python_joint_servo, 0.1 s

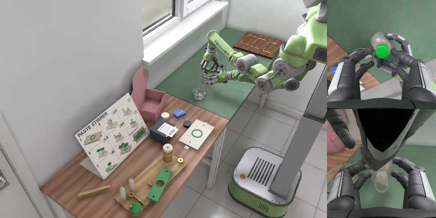R joints -22 -14 15 97 -13 -36 123, 601 -42 101, 92 16 -35, 17 -99 0, 40, tips 18 -28 146, 18 28 146, -18 28 146, -18 -28 146. L joints -24 29 58 16 133 129 -150, 591 -29 171, 0 0 -100, -61 -79 0, 38, tips 19 28 147, 18 -27 147, -18 -26 147, -18 26 146. Torso joints 704. Base. Camera -59 1509 1275, 41 -62 -67, -83 -56 0
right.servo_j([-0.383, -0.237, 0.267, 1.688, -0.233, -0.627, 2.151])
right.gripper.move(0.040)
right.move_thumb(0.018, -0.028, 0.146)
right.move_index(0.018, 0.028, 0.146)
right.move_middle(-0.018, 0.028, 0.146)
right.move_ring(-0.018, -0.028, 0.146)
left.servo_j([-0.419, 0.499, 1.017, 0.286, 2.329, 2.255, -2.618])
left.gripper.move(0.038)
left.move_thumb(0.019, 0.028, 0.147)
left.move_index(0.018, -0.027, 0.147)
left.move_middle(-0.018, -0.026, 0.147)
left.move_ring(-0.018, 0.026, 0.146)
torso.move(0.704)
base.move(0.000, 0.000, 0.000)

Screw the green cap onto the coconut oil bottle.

right.gripper.move(0.025)
right.move_thumb(0.018, 0.001, 0.135)
right.move_index(0.018, -0.012, 0.128)
right.move_middle(-0.018, -0.012, 0.128)
right.move_ring(-0.018, 0.011, 0.128)
left.servo_j([-0.430, 0.494, 0.990, 0.340, 2.301, 2.297, -2.361])
left.move_middle(-0.018, -0.027, 0.147)
left.move_ring(-0.018, 0.026, 0.147)
